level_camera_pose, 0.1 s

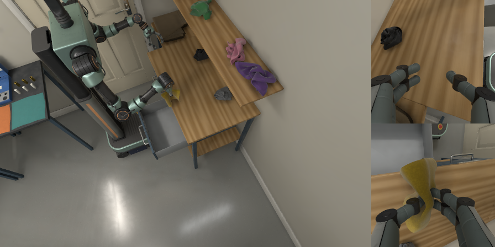R -189 1196 848, -4 93 37, -35 -37 86, 4, tips 0 -19 144, 12 2 146, -12 3 146. L -293 1226 1312, 56 74 -37, -79 33 -51, 44, tips 0 31 145, 12 -30 147, -12 -30 146. Base. Camera 2148, -6 90 44, 100 6 0
R453799462496593537465463586004t500500500i500500500m500500500 L427807578556574463421533449044t500500500i500500500m500500500 B500500500

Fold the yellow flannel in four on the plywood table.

R446800458493592538465462585000t500519492i500485492m500483491
